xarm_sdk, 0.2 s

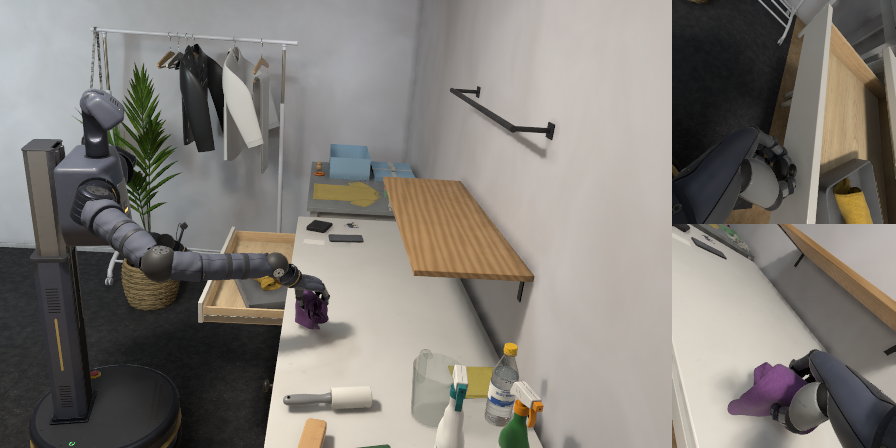R 703 -383 194, 16 7 -98, 90 40 18, 23, tips 15 28 125, 21 66 125, 4 66 125, -13 67 122, -28 68 109. L 401 264 30, 89 -36 -28, -7 -72 69, 17, tips 15 -32 123, 21 -62 124, 4 -64 124, -13 -62 122, -27 -63 110. Base. Camera 442 -1902 1042, 19 92 -35, 98 -18 6
right.set_servo_cartesian([703.2, -382.6, 193.9, 169.7, -0.1, 114.3])
right.set_gripper_position(206)
right.move_thumb(15.0, 27.8, 124.6)
right.move_index(21.2, 66.1, 125.3)
right.move_middle(4.0, 66.1, 125.2)
right.move_ring(-12.8, 66.8, 122.0)
right.move_little(-28.0, 68.3, 109.3)
left.set_servo_cartesian([401.1, 263.9, 29.6, 112.3, -41.7, 52.8])
left.set_gripper_position(147)
left.move_thumb(14.8, -31.6, 122.8)
left.move_index(20.7, -62.3, 123.8)
left.move_middle(4.0, -63.9, 124.3)
left.move_ring(-12.9, -61.7, 122.0)
left.move_little(-27.1, -63.4, 109.6)
base.move(0.0, 0.0, 0.0)

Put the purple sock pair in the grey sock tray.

right.set_servo_cartesian([701.9, -372.0, 202.4, 168.6, -0.1, 114.3])
right.set_gripper_position(197)
right.move_thumb(15.1, 27.9, 124.2)
right.move_index(21.2, 66.1, 125.2)
right.move_middle(3.9, 66.4, 125.1)
right.move_little(-27.9, 68.4, 109.3)
left.set_servo_cartesian([400.2, 266.9, 28.0, 112.8, -41.8, 52.3])
left.set_gripper_position(12)
left.move_thumb(16.3, -64.4, 107.9)
left.move_index(20.9, -49.2, 120.0)
left.move_middle(5.0, -49.2, 115.7)
